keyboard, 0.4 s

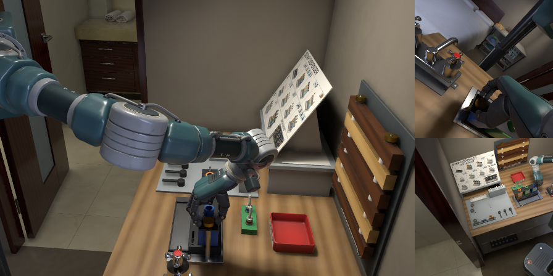R 18 611 715, 0 100 0, -100 0 1, 30, tips 14 24 124, 24 71 125, 6 69 125, -10 40 66, -21 39 59. Base. Camera 750, 1 47 88, 100 -2 0

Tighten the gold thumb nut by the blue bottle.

> q19 x11 thumb 1 2 0 index 0 -3 -1 middle 0 -3 1
